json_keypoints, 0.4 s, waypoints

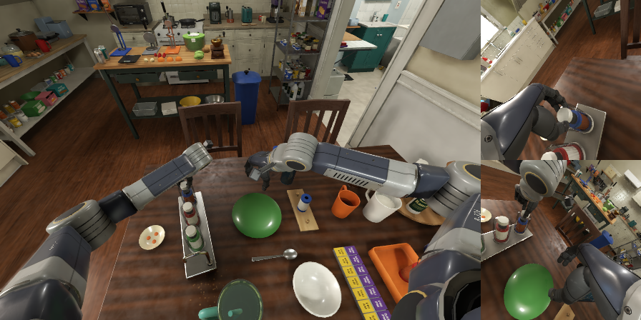R 501 -88 288, 0 0 -100, 87 50 0, 56, tips 15 11 125, 24 82 126, 6 83 126, -10 40 66, -22 39 60. L 580 186 185, 0 -1 -100, -45 -89 1, 23, tips 13 -27 124, 27 -64 125, 6 -66 125, -10 -43 56, -22 -42 51. Base. Camera 116 -5 777, 70 -5 -71, -7 -100 0
{"right": {"points": [500.6, -87.7, 407.9, 467.9, -106.9, 287.8, 533.9, -68.7, 287.9], "thumb": [15.0, 11.2, 124.6], "index": [23.6, 82.0, 125.7], "middle": [6.4, 82.8, 125.7], "ring": [-10.0, 40.1, 65.8], "little": [-21.6, 39.4, 59.6]}, "left": {"points": [579.7, 187.2, 305.2, 570.2, 167.3, 185.3, 589.6, 205.5, 185.1], "thumb": [12.7, -26.9, 123.7], "index": [26.8, -63.8, 125.5], "middle": [5.5, -65.6, 125.1], "ring": [-10.1, -43.2, 55.6], "little": [-22.1, -42.2, 50.7]}, "base": [0.0, 0.0, 0.000]}

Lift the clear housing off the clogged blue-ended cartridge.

{"right": {"points": [500.5, -88.6, 407.7, 467.7, -107.6, 287.6, 533.6, -69.5, 287.7], "thumb": [15.1, 10.7, 124.7], "index": [23.6, 81.9, 125.7], "ring": [-10.1, 40.0, 65.8], "little": [-21.4, 39.4, 59.7]}, "left": {"points": [579.5, 185.3, 310.2, 583.5, 171.6, 190.2, 573.8, 198.3, 190.2], "thumb": [20.8, -67.4, 104.3], "index": [20.2, -41.0, 116.3], "middle": [4.7, -44.6, 114.8], "ring": [-10.2, -43.5, 55.5], "little": [-21.7, -42.2, 50.6]}, "base": [0.0, -0.1, 0.000]}
